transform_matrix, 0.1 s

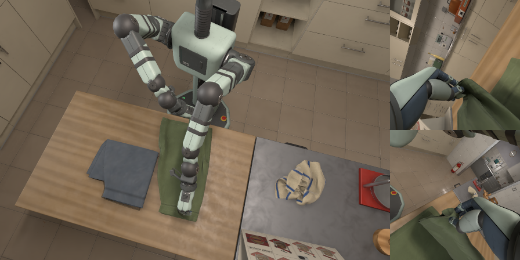R 357 127 188, -1 -1 -100, -42 91 0, 0, tips 13 41 101, 19 48 105, 4 50 105, -10 44 103. L 711 296 112, 27 29 -92, -92 -19 -34, 0, tips 18 -39 103, 19 -46 107, 4 -32 101, -10 -38 102. Base. Camera 754 334 1142, -34 -16 -93, -49 87 3
right matrix: -0.907 -0.421 -0.007 0.357 -0.421 0.907 -0.006 0.127 0.009 -0.002 -1.000 0.188; gripper: 0.000; thumb: 0.013 0.041 0.101; index: 0.019 0.048 0.105; middle: 0.004 0.050 0.105; ring: -0.010 0.044 0.103
left matrix: 0.274 -0.922 0.272 0.711 -0.936 -0.191 0.294 0.296 -0.219 -0.336 -0.916 0.112; gripper: 0.000; thumb: 0.018 -0.039 0.103; index: 0.019 -0.046 0.107; middle: 0.004 -0.032 0.101; ring: -0.010 -0.038 0.102
base: 0.000 0.000 0.000

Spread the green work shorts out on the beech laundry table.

right matrix: -0.911 -0.413 -0.008 0.343 -0.413 0.911 -0.006 0.132 0.010 -0.003 -1.000 0.189; thumb: 0.019 0.071 0.079; index: 0.016 0.024 0.092; middle: 0.004 0.037 0.098
left matrix: 0.275 -0.922 0.272 0.697 -0.936 -0.193 0.294 0.301 -0.219 -0.336 -0.916 0.113; thumb: 0.020 -0.075 0.076; index: 0.014 -0.014 0.088; middle: 0.005 -0.027 0.098; ring: -0.010 -0.039 0.102
base: 0.012 -0.005 0.001
